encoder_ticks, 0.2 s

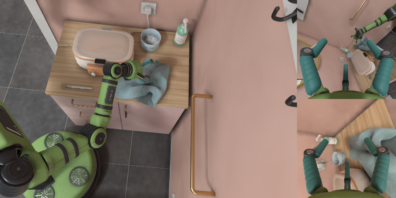R joints 54 3 -37 71 -9 -76 -102, 730 -109 434, 80 -21 -56, -49 -77 -41, 96. L joints 73 54 9 118 -71 96 -7, 361 220 821, 58 -77 -28, -80 -47 -38, 102. Torso joints 722. Camera 318 -477 1396, 29 25 -92, 76 -65 7
2658,2079,1621,2856,1951,1187,890,96,2884,2659,2145,3394,1243,3136,1969,102,722

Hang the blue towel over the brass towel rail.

2621,2073,1600,2767,1930,1299,930,102,2883,2659,2146,3394,1243,3136,1969,102,722
